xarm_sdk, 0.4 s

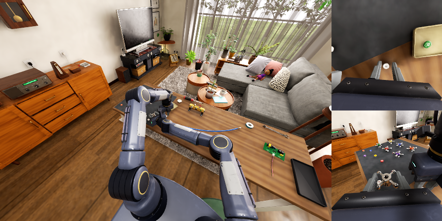R 501 439 78, 45 79 -41, 87 -49 0, 52. L 600 376 16, 0 0 -100, 87 -49 0, 29. Camera 44 73 736, 60 33 -72, 50 -87 2
right.set_servo_cartesian([501.2, 438.7, 78.0, 179.9, -65.7, 60.8])
right.set_gripper_position(399)
left.set_servo_cartesian([600.3, 376.2, 16.4, 179.9, 0.2, 60.6])
left.set_gripper_position(227)

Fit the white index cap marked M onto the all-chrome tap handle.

right.set_servo_cartesian([501.2, 438.5, 77.7, 179.9, -65.7, 60.8])
right.set_gripper_position(323)
left.set_servo_cartesian([600.4, 376.0, 17.3, 179.8, 0.2, 60.5])
left.set_gripper_position(96)
